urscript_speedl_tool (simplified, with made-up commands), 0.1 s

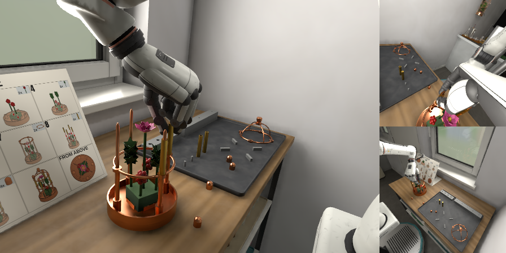R -18 221 554, 3 97 25, 100 -2 -1, 0, tips 20 53 176, 24 81 178, 9 64 89, -14 61 80, -31 60 72. Base. Camera 412, 4 36 93, 99 -11 0

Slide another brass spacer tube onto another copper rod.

speedl(in_tool([0.000, 0.000, 0.000, 0.00, 0.00, 0.00]), a=5)
rq_move(255)
set_thumb([-0.004, -0.013, 0.002])
set_index([-0.002, 0.015, 0.005])
set_middle([0.000, 0.000, 0.000])
set_ring([0.000, 0.000, 0.000])
set_little([0.000, 0.000, 0.000])
set_base([0.000, 0.000, 0.00])
